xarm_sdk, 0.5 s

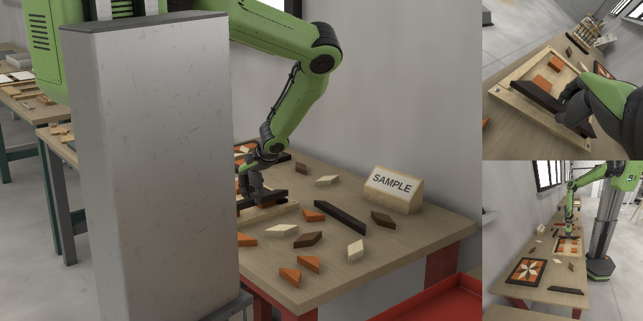R 214 -516 62, -6 -6 -100, 98 -17 -5, 19, tips 15 30 124, 24 64 125, 6 64 125, -10 43 56. Base. Camera -783 466 683, 68 -64 -34, -70 -72 -4
arm.set_servo_cartesian([213.6, -516.1, 61.7, -177.3, 3.9, 80.4])
arm.set_gripper_position(167)
arm.move_thumb(15.1, 30.4, 124.0)
arm.move_index(23.7, 64.1, 125.2)
arm.move_middle(6.5, 64.3, 124.8)
arm.move_ring(-9.8, 43.0, 55.8)
base.move(0.0, 0.0, 0.0)

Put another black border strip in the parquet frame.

arm.set_servo_cartesian([213.9, -514.9, 53.0, -178.8, 4.4, 80.0])
arm.set_gripper_position(38)
arm.move_thumb(16.2, 44.7, 119.8)
arm.move_index(22.6, 57.1, 123.3)
arm.move_middle(6.1, 56.9, 122.1)
arm.move_ring(-9.8, 43.1, 55.8)
base.move(-0.1, 0.0, 0.0)
